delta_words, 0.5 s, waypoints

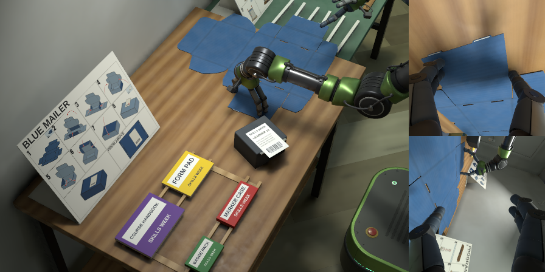R 437 1305 1664, -82 3 -57, 17 -94 -30, 119, tips 0 -69 146, 12 67 147, -12 67 147. L 142 1426 1364, 10 99 3, -63 4 78, 117, tips 0 68 146, 12 -64 147, -12 -67 147. Base. Camera 1444, 0 76 65, 100 0 0

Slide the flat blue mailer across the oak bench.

R left 1 down 21 near 1 tipaway 0 open 1t500500500i500501499m500501499 L right 81 down 6 near 48 cw 1 close 1t500498501i500500500m500500500 B500500500
